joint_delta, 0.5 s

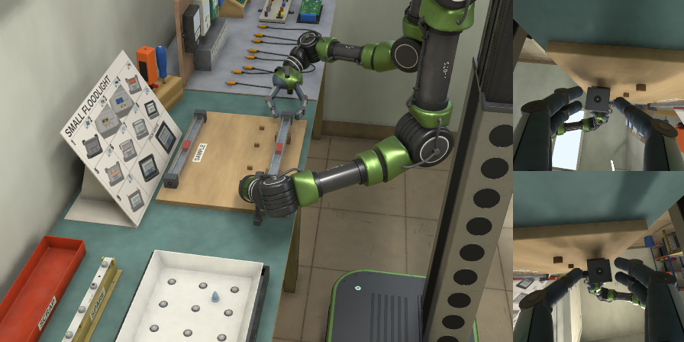R joints 28 -6 87 -115 77 -25, 420 -182 56, -10 83 -55, -99 -10 3, 46, tips 0 -32 145, 12 31 147, -12 31 147. L joints 27 -8 90 -115 74 -23, 419 174 57, -8 -82 -56, 100 -8 -3, 45, tips 0 31 145, 12 -31 147, -12 -31 146. Torso joints 755. Base. Camera 226 1437 1062, 14 -79 -60, -99 -17 0

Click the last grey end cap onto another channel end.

R571525569487604554500t500500500i500499499m500500500 L574524569486607552501t500499500i500500500m500500500 B500500500
